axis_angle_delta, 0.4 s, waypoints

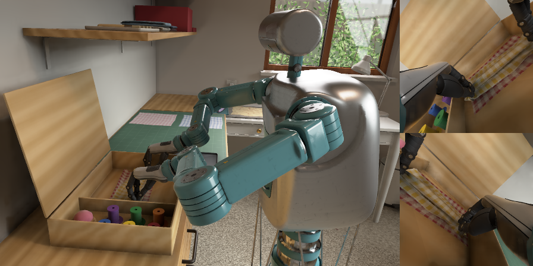R 546 -92 37, 37 0 -93, 93 1 37, 0, tips 15 38 125, 24 50 126, 5 49 125. L 547 98 37, 37 0 -93, -93 0 -37, 0, tips 16 -41 126, 24 -46 124, 8 -50 126. Base. Camera 315 900 532, 5 -94 -32, -100 -7 4

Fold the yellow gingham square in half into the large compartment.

right position: 0.0 0.0 0.0; rotation: 0.88 -0.48 -0.04 0.5; gripper: 3.6; thumb: 0.0 -1.8 -0.1; index: 0.0 2.3 0.0; middle: 0.1 2.3 0.1
left position: 0.0 0.0 0.0; gripper: 3.7; thumb: -0.1 2.0 -0.2; index: 0.0 -2.6 0.0; middle: -0.2 -2.2 0.0
